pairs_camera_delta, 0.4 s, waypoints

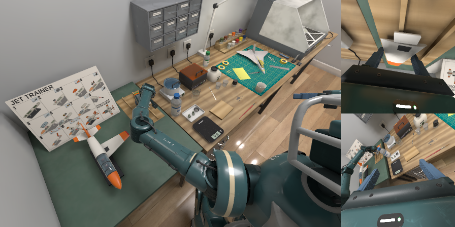R 549 -75 679, -66 -12 75, 75 -10 65, 110. L -180 -82 1037, -29 20 93, -85 40 -35, 75. Base. Camera 1582, 2 -62 -78

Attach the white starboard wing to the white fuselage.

R: position x=+0 y=+0 z=+0 | L: position x=-48 y=+3 z=-133 rotation rx=+0.9 ry=-14.3 rz=-16.3 grip=-14
